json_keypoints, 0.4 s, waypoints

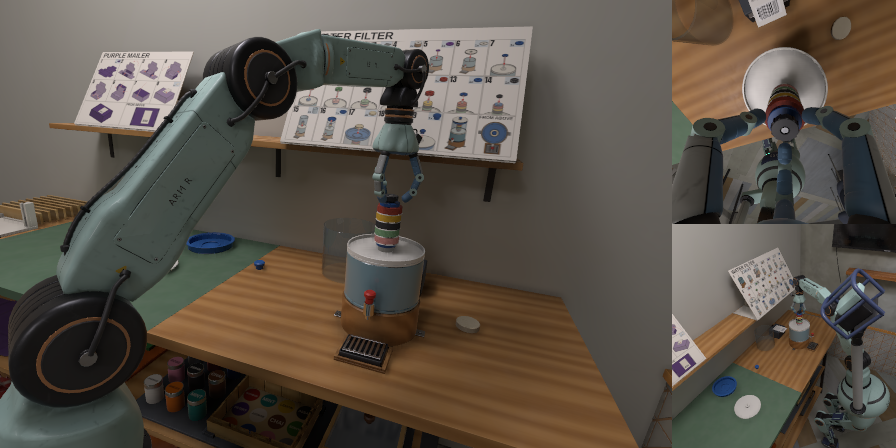R 490 -242 324, -1 1 -100, -76 -65 0, 48, tips 0 -32 146, 29 15 147, -27 17 146. Base. Camera -274 -387 484, 90 32 -29, 34 -94 5
{"arm": {"points": [490.3, -243.4, 444.3, 515.4, -220.0, 324.4, 463.8, -264.6, 324.3], "thumb": [0.0, -32.0, 146.2], "index": [28.6, 15.5, 146.8], "middle": [-27.0, 17.0, 146.4]}, "base": [0.0, 0.0, 0.000]}

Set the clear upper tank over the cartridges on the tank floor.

{"arm": {"points": [490.3, -243.4, 454.4, 515.4, -220.0, 334.4, 463.8, -264.6, 334.3], "thumb": [0.0, -32.7, 146.1], "index": [27.7, 16.2, 146.6], "middle": [-27.6, 16.0, 146.3]}, "base": [-0.1, 0.0, 0.000]}
